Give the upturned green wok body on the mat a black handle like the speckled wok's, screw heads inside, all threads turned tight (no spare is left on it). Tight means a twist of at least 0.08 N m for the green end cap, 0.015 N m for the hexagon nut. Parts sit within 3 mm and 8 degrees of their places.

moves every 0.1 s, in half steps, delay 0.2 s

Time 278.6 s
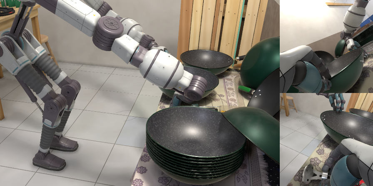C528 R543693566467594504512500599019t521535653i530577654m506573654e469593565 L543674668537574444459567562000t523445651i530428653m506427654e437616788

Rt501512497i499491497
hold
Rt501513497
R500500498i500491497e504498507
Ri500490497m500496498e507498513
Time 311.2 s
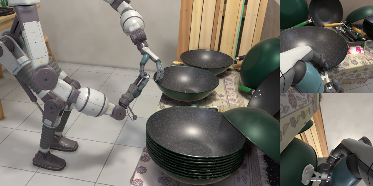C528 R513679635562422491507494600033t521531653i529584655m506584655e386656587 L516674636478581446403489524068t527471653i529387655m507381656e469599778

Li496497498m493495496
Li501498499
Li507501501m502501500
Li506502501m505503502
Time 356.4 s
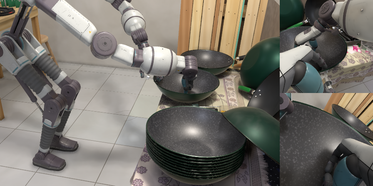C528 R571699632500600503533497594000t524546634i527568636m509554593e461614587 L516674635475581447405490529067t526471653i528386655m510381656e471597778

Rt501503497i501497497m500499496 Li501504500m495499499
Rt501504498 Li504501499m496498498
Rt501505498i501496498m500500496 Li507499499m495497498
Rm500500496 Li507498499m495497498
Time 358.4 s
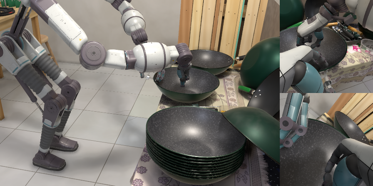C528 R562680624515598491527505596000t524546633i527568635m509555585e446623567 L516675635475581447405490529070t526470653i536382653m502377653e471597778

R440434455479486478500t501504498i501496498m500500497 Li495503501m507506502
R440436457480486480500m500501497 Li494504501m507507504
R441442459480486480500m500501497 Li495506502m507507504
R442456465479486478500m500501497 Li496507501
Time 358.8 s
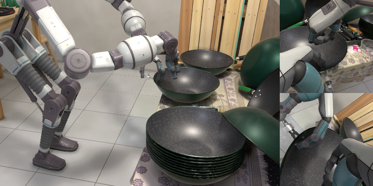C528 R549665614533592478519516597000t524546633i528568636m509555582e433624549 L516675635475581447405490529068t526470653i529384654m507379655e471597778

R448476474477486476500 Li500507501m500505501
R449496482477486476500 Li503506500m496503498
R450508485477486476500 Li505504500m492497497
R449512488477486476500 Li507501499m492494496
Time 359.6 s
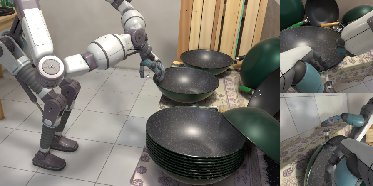C528 R527660604570560461511545589000t524546633i528568636m509556579e408625531 L516675635475581447405489529070t527471653i535385654m500375651e471597778

R451514487477486476500 Li493504502m505504503
R453516487476486474500 Li493507502
R456518493478486474500 Li493507501m502503501
R465526501479486476500 Li495507501m502503501
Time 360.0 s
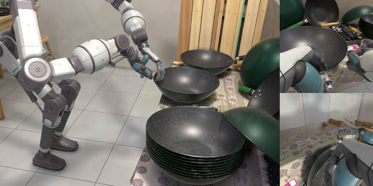C528 R518662602582542461511557582000t524546633i528568636m509556579e394625525 L516675635475581447405490529069t527470653i529385655m505378654e471597778

R478540513477486476500 Li499507500m501504500
R489550525476486474500 Li505504500
R494558530476486474500 Li507499499m499503499
R496558531478486474500 Li507498499m498501500
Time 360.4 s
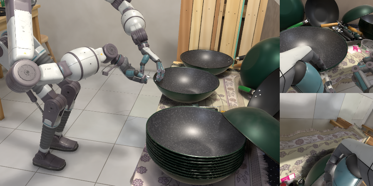C528 R513669604592519465514567573000t524546633i528568636m509556579e384629527 L516675635475581447405490529068t527471653i525387655m507380655e471597778

R496558533478486474500 Li507499499m497500500
R496554533477486476500 Li506500499m497500500
R501540535477486476500 Li503501500
R503526536479486476500 Li497501501m499501501
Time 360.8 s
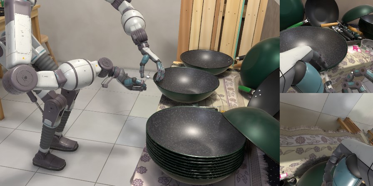C528 R513680612596496473521576562000t524546633i528568636m509556579e377637537 L516675635475581447405490529069t526471653i535384654m505378654e471597778

R503516536479486476500e485524540 Li495501501m501502501
R505510536476486474500e489522537 Li493502501m503503501
R505508536476486474500 Li493503501m504504501
R507506533479486476500 Li493504501m504505500
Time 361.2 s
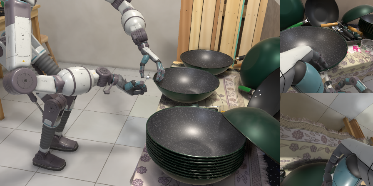C528 R514682620596474486529581551000t524546633i528568636m509556579e373643546 L516675635475581447405490529069t526470653i531384654m505378655e471597778

R513500526482488479500 Li495505501m503505500
R516498519485490485500 Li500506501m501505499
R515496513 Li505506500m498504499
R510496508 Li507503500m496503499
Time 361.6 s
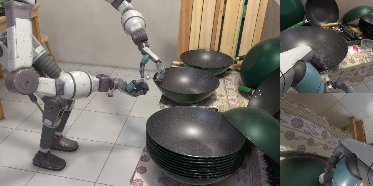C528 R516682627591458499538582542000t524546633i528568636m509556579e373646552 L516675635475581447405490529068t527471653i525386655m508380655e471597778

R503498504500500500500 Li507501499m493501500
Li507501499m493499500
Li505501499m495498501
Li501500500m500497502
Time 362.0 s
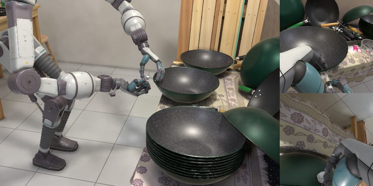C528 R517682628591458500538582542000t524546633i528568636m509556579e374647553 L516675635475581447405490529068t527471653i533386654m502380654e471597778

R502500500 Li495500501m506497502
R508496500 Li493505502m508499501
R514494499 Li493507502m508502500
R516492499 Li493507501m506505498
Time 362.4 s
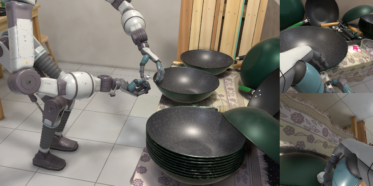C528 R518681628591458500538582542000t524546633i528568636m509556579e375647553 L516675635475581447405489529070t527471653i531385654m506376656e471597778

R516492499 Li494507501m500503499
R516492501 Li497506500m497500499
R515492501 Li501505500m496499500
R508496500 Li507501499
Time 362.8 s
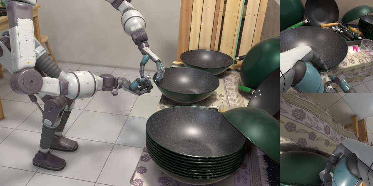C528 R521679628591458500538582542000t524546633i528568636m509556579e377646553 L516675635475581447405490529068t527471653i525387655m508380654e471597778

Li507499499m498500500
Li507499499m498500500
Li507500500m498501501
Li504500501
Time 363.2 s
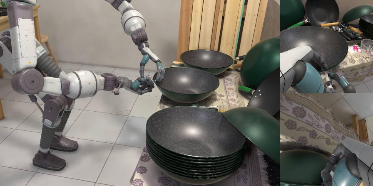C528 R522679628591458500538582542000t524546633i528568636m509556579e378646553 L516675635475581447405490529069t527471653i532385654m505378654e471597778

Li499502502m500503501
R502498500 Li494502501m501504500
R504498499 Li493502500m503504500
R504498499 Li493502499m503504499
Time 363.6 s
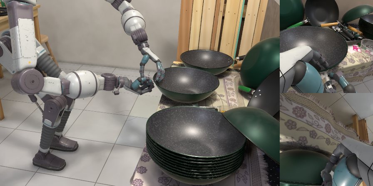C528 R523679628591458500538582542000t524546633i528568636m509556579e378646553 L516675635475581447405490529069t527471653i532385655m505379655e471597778

Rt500503499 Li493503499m503504499
R502500500t499502499i500497498m500499501
R502500500m500499503 Li499504500m500502500
Rt500502499m500499504 Li505503501m497501501
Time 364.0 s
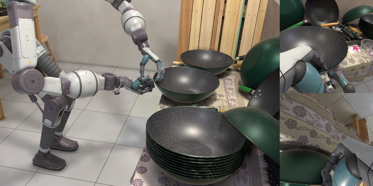C528 R523678628591458500538582542000t524545634i527568635m509555580e379646553 L516675635475581447405490529067t527471653i524386654m508380654e471597778

R502498500m500500504 Li507502502m496500502
Li507502502m494499502
R504500499 Li507502502
Li505503501m498500500
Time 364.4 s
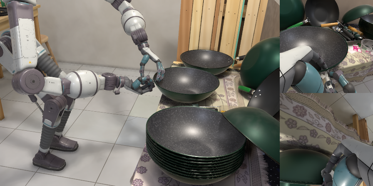C528 R523678628591458500538582542000t524545633i528567635m509555584e379646553 L516675635475581447405490529069t527471653i532385655m503378656e471597778

Li501504500m503501499
Li496501499m507501498
Rt501503499 Li493499498m508501497
Rm500500499 Li493499498m507502497
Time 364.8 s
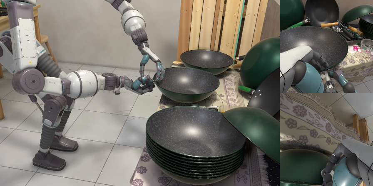C528 R524678627591458500538582542000t524545633i528567635m509555584e379646553 L516675635475581447405490528069t527471653i534384655m505378655e471597778

Li493502498m504502499
Rt500502499 Li495504499m499502501
Rm500500501 Li499504501m496500502
Li502502502m496500502
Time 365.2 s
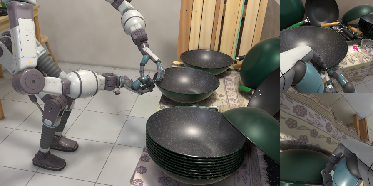C528 R524678627591458500538582542000t524545633i528567635m509555583e379646553 L516675635475581447405489529068t527470653i526384653m510380652e471597778

Ri500498499 Li505501502m496500502
Li507502502m496500502
Li507503502m496501502
Li506504502m497502501
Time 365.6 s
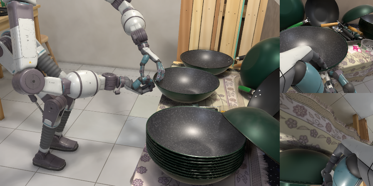C528 R524678627591458500538582542000t524545633i528567635m509555584e379646553 L516675635475581447405490529069t527470653i531384655m504378655e471597778

Li502505501m500503500
Li497504500m503503498
Li493500498m506501497
Li493497498m508500497
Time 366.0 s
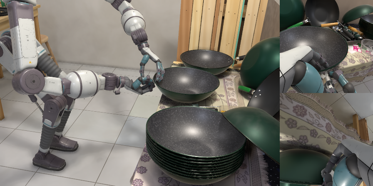C528 R524678628591458500538582542000t524545633i527568635m509555584e379646553 L516675635475581447405490528068t527471653i534385656m503379655e471597778

Li493497497m507499498
R500500500 Li494501498m504499500
Li498503500m498500502
Li502503501m496500502
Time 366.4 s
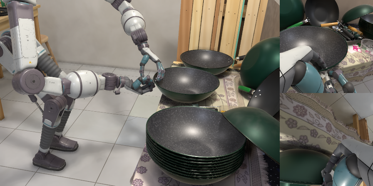C528 R524678627591458500538582542000t524545633i528567635m509555584e379646553 L516675635475581447405489529069t527470653i526382653m511379652e471597778

Li504502502m496501502
Li505502502m497502501
Li506505502m496503501
Li505505502m496504500
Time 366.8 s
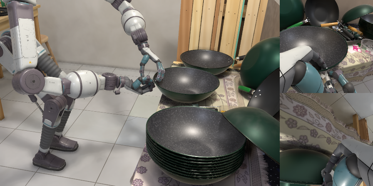C528 R524678627591458500538582542000t524545633i528567635m509555584e379646553 L516675635475581447405490529069t527470653i529384654m507378655e471597778

Li503506502m497504500
Li499506501m499504500
Li496507500m503502500
Li493502499m505500500
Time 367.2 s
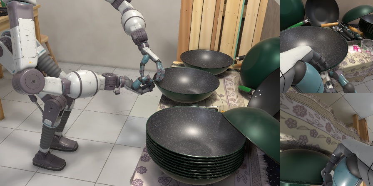C528 R524678628591458500538582542000t523545633i528567635m509555584e379646553 L516675635475581447405490528067t527471653i533385656m503381655e471597778

Li493499498m507499499
Li493498497m508497499
Rt501503499 Li497499498m505497500
Rt500498500i501502500m500500502 Li501501500m500499501
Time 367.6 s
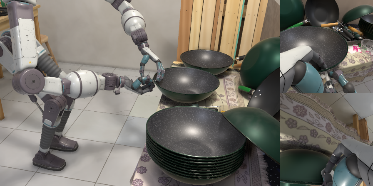C528 R524678627591458500538582542000t523545633i528567635m509555584e379646553 L516675635475581447405490529069t527470653i526384654m510379654e471597778

Rt499495500i501505500m500500503 Li503501501m497501500
Rt497496500i502504500m500500504 Li504502501m496502500
Rt494498500i505501500m500500504 Li505502502m496502500
Rt492503500i507497500 Li505505503m495503501
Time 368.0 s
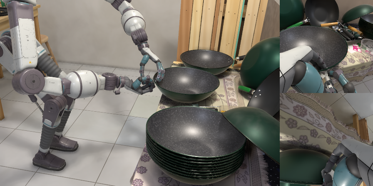C528 R524678627591458500538582542001t523542633i529571635m509555587e379646553 L516675635475581447405489529069t527470653i528384654m508378654e471597778

Rt492505500i507495500m500501503 Li505507503m495505501
Rt495505500 Li502508502m496505501
Rt499506499i500496499 Li499508500m500505501
Rt503507499i497495499m500500501 Li495502499m504503500
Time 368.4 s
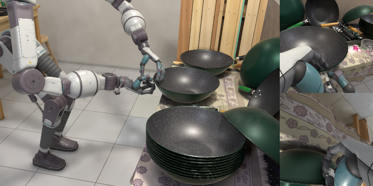C528 R524678627591458500538582542000t514545634i537567635m509556591e379646553 L516675635475581447405490529068t526471653i534386656m502380655e471597778

Rt504507498i496495499m500500501 Li493497498m507502500
Rt504506499i497497500 Li493495497m507501499
Rt504505498m500500501 Li493495497m507500499
Rt504504498i498501500 Li497498498m504500499
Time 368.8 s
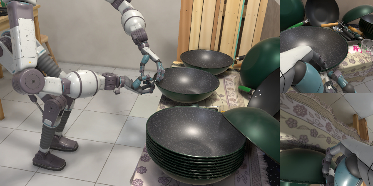C528 R524678627591458500538582542000t516546635i533562634m509556592e379646553 L516675635475581447405490529069t526471653i526383653m509379654e471597778

Rt505503498 Li502501501m499500500
Rt505503497i497502499 Li504503502m497501501
Rt505502498i497502500m500500501 Lm496501501
Rt504500499 Li504506502m495502501
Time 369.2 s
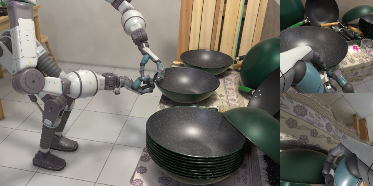C528 R524678627591458500538582542000t521548633i530564634m509556593e379646553 L516675635475581447405490529070t526470653i528382654m508378654e471597778

Rt504500499 Li504508502m494503501
Ri499500500 Li503510502m495505501
Rt501496500i499504501 Li501510501m497506500
Rt500494500i499507501 Li498509500m501506500
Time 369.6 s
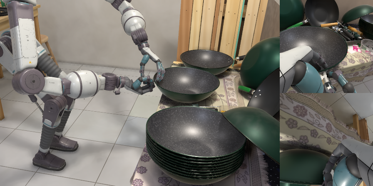C528 R524678627591458500538582542000t524547633i528565634m509556593e379646553 L516674635475581447405490529069t526471653i533386655m502379655e471597778

Rt499494500i500507501 Li496505499m504505499
Rt495497501i503504501 Li494502499m507504500
Rt492501500i507499500 Li493500499m507502500
Rt490505500i508496500 Li494499499m507500500
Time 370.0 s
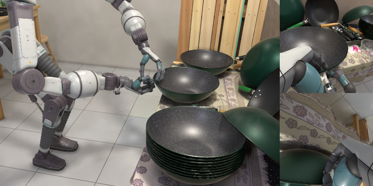C528 R524678627591458500538582542002t523541633i529572635m509556593e379646553 L516674635475581447405490529068t526473653i529387654m506381654e471597778

Rt493506500i506495500 Li498498500m502498500
Rt498505500i502495500 Li502499500m498498500
Rt502506499i498495499 Li503500501m496499500
Rt505506499i496495499 Li504502501
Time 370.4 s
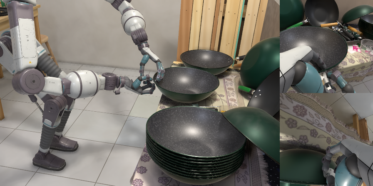C528 R524678627591458500538582542000t514546634i537566635m509556593e379646553 L516675635475581447405490529070t526471653i527384654m509379654e471597778

Li505504501m496501500
Li506506501m495502501
Rt504504498i499500500 Li504507501m495503501
Rt504503498i498501500 Li501507501m497504501
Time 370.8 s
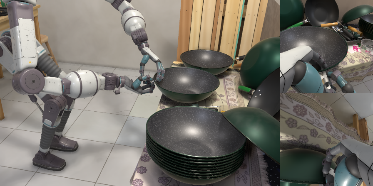C528 R524678627591458500538582542000t517547635i533562634m509556593e379646553 L516675635475581447405490529069t526471653i533385655m504378654e471597778

Rt505503498i498502500 Li496506500m500505501
Rt505502498i497502500 Li493504500m503506500
Rt504500499 Li493502500m506506500
Rt504500499i498501500 Li493500499m507505499
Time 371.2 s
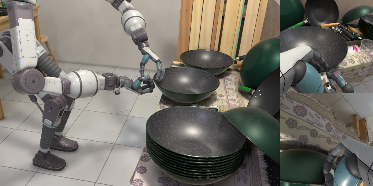C528 R524678627591458500538582542000t521548633i530564634m509556593e379646553 L516674635475581447405490529068t526472653i530387655m504380655e471597778

Ri498501500 Li494499499m507503499
Rt502500499 Li498499499m503501499
Rt500497500i499503501 Li502500500m499499500
Rt499494500i500506501 Li503500501m496498501
